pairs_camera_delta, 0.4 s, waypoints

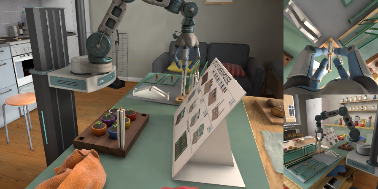R 216 -145 1121, -1 94 35, 96 10 -25, 32, tips 0 -26 158, 26 0 157, 0 26 157, -26 0 157. Base. Camera 1234, 1 -94 -35

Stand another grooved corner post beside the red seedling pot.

position x=+0 y=+32 z=+12 rotation rx=+0.0 ry=-0.4 rz=-0.2 grip=+1 thumb thumb_x=+0 thumb_y=+1 thumb_z=+0 index index_x=+0 index_y=+0 index_z=+0 middle middle_x=+0 middle_y=+0 middle_z=+0 ring ring_x=+1 ring_y=+0 ring_z=+0 | base forward=+0 left=+0 turn_left=+0.0
